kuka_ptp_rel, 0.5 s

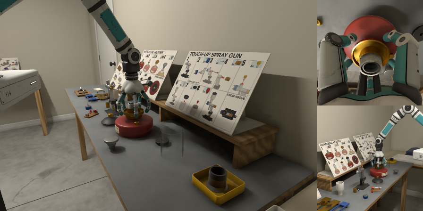R joints -26 41 104 0 35 149, 535 232 108, 0 0 -100, -54 -84 0, 108, tips 0 -61 146, 58 -19 146, 37 50 146, -36 51 146, -58 -18 147. Torso joints 779. Camera 454 -646 402, 22 93 -30, 97 -23 -1

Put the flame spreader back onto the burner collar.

PTP_REL {A1 0.08, A2 -6.74, A3 1.25, A4 -0.03, A5 5.48, A6 -0.04}
GRIP(107.5)
